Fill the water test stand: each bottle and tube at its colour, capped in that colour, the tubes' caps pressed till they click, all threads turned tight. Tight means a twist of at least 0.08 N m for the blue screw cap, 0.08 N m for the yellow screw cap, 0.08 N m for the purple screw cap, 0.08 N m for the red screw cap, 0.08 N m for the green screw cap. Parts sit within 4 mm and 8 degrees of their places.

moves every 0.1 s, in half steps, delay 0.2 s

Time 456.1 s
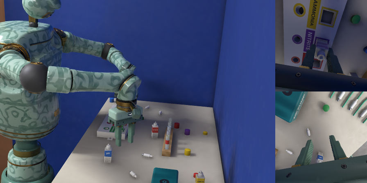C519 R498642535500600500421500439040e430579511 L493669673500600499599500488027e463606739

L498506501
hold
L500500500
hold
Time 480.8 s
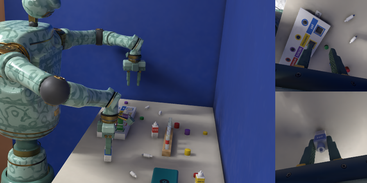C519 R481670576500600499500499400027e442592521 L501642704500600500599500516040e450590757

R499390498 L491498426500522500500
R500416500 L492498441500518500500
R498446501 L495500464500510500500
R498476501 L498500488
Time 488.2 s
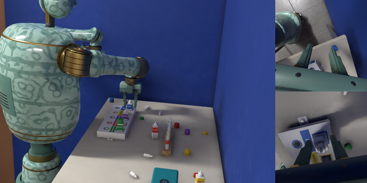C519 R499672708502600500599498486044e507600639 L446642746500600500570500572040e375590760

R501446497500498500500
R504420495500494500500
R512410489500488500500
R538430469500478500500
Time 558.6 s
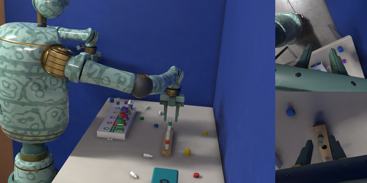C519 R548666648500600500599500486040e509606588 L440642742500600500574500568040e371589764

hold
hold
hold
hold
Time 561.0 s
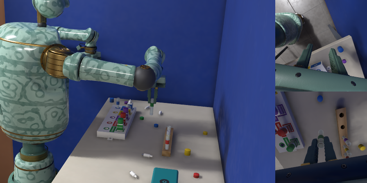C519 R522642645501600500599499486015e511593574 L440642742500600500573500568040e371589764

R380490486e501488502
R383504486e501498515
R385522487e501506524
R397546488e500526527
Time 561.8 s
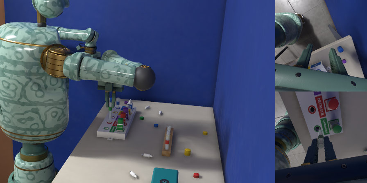C519 R476651640500600500599500485015e511594577 L440642742500600500573500568040e371589764

R497516499
hold
hold
R498506501499500498500
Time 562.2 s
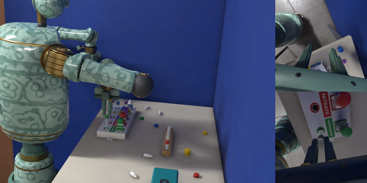C519 R474659640500600500599500485015e510602578 L440642742500600500574500568040e371589764

R498512501
R498516501501500497500
R500518500
R500522500
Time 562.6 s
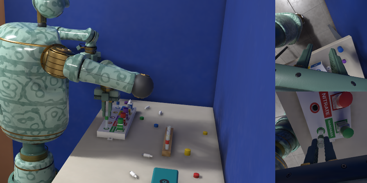C519 R474661640501600499599499485015e510603578 L440642742500600500573500568040e371589764

R500524500
R500520500
R499514498
R499508498
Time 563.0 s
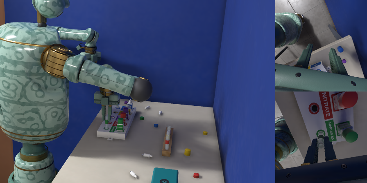C519 R474666641502600500599498485015e509606578 L440642742500600500573500568040e371589764

hold
hold
R500500500
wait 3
R500500500500500500519
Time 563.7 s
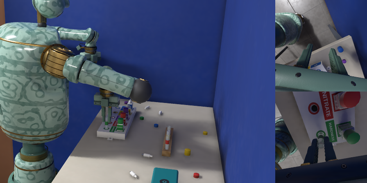C519 R474667640502600500599498485015e509607578 L440642742500600500573500568040e371589764

hold
hold
hold
R499488498
R499462498
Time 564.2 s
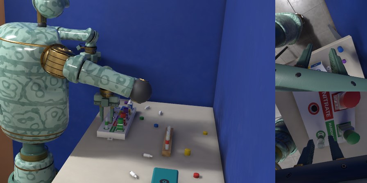C519 R474667640502600500599498485034e509607578 L440642742500600500573500568040e371589764

R508440494
R531432482
R557438466
R582456449
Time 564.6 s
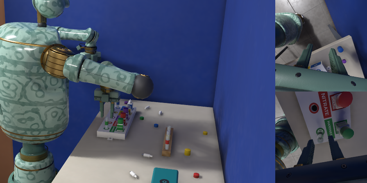C519 R475660640502600500599498485034e510601577 L440642742500600500573500568040e371589764

R598474438
R605488437
R603498438
R605506437
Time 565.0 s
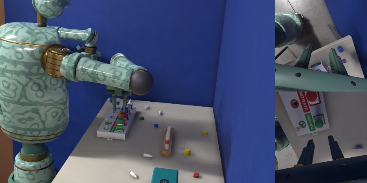C519 R491649629501600500599499485034e508593559 L440642742500600500573500568040e371589764

R605510437
R606514436498500501500
R603518438
R601524439
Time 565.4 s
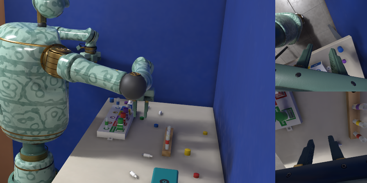C519 R514650615500600500599500485034e502593544 L440642742500600500573500568040e371589764

R589528445
R565530460
R542526476
R518514491
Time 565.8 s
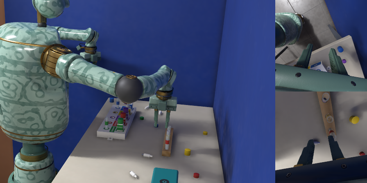C519 R536655602499600500599501485034e499594540 L440642742500600500573500568040e371589764

hold
hold
hold
hold
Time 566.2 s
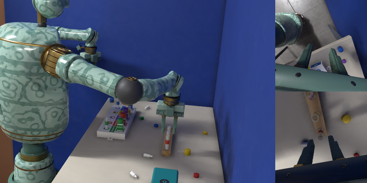C519 R541658599500600500599500485034e499596540 L440642742500600500573500568040e371589764

hold
R499500503
hold
hold
R498510501
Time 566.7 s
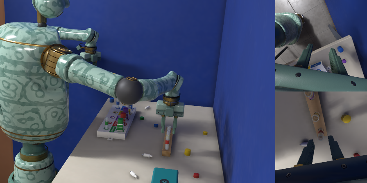C519 R541658599500600500599500485034e499596540 L440642742500600500573500568040e371589764

R498522501
R500530500
R500534500
R497526499
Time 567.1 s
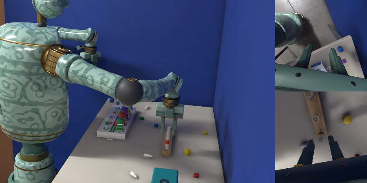C519 R541661599500600500599500485034e499597541 L440642742500600500574500568040e371589764

R497518499
R500508500
hold
hold
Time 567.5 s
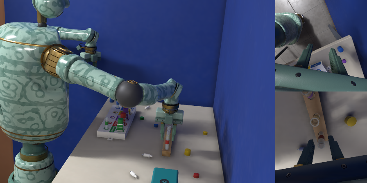C519 R541667599500600500599500485034e499599541 L440642742500600500574500568040e371589764

hold
hold
hold
R499498498
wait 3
R499500498500500500466
hold
hold
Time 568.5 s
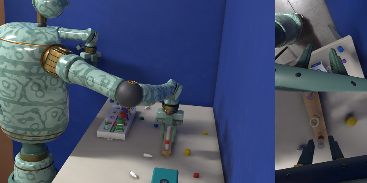C519 R541667599500600500599500485034e499599541 L440642742500600500573500568040e371589764

hold
R500482500
R500452500
R490430507
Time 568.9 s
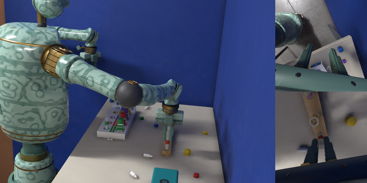C519 R541667599500600500599500485015e499599541 L440642742500600500573500568040e371589764

R473424523
R452428543
R428442565
R412460577
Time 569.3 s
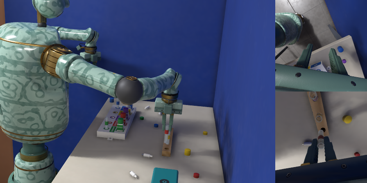C519 R539654601501600500599499485015e499594540 L440642742500600500573500568040e371589764

R407472582
R405478585
R403484586
R404492584
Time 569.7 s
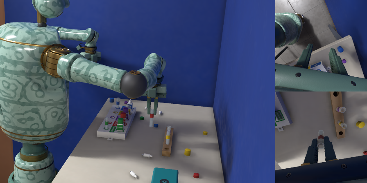C519 R521644617501600500599499485015e504591547 L440642742500600500573500568040e371589764

R402500585
R403508586
R403516586
R408532579
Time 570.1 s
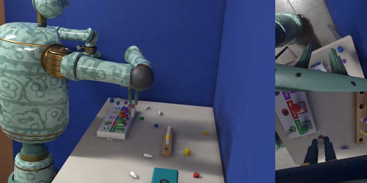C519 R500642636501600499599499485015e510589565 L440642742500600500573500568040e371589764

R416554573e495538599
R436564555e489554574
R463562533
R484544513
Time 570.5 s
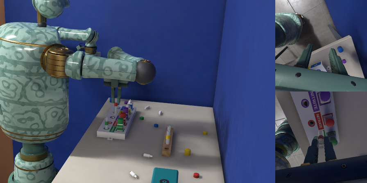C519 R481649654501600499599499485015e511592589 L440642742500600500573500568040e371589764

R495522503
hold
R500498500501500502500
hold
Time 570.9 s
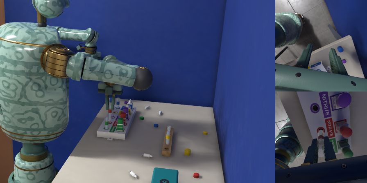C519 R476659658501600499599499485015e509600594 L440642742500600500574500568040e371589764

R499500498
hold
hold
hold
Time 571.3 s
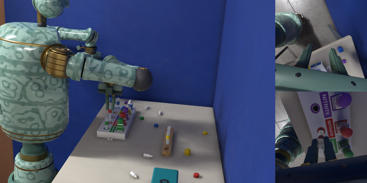C519 R476659658500600500599500485015e509600594 L440642742500600500573500568040e371589764

R499500498
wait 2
R500500500
hold
R500506500
R500512500499500498500
R500516500
R500518500
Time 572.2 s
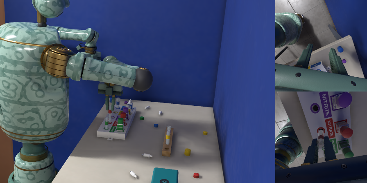C519 R476660658500600500599500485015e509601594 L440642742500600500573500568040e371589764

R499522498
R499524498
R500522500
R500516500
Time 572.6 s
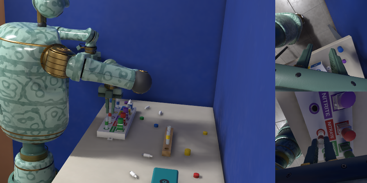C519 R476664658500600499599499485015e509604594 L440642742500600500573500568040e371589764

hold
hold
R500500500
hold
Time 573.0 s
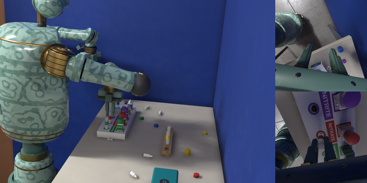C519 R476667658501600499599499485015e508606594 L440642742500600500573500568040e371589764

hold
hold
R500500500500500500519
hold
hold
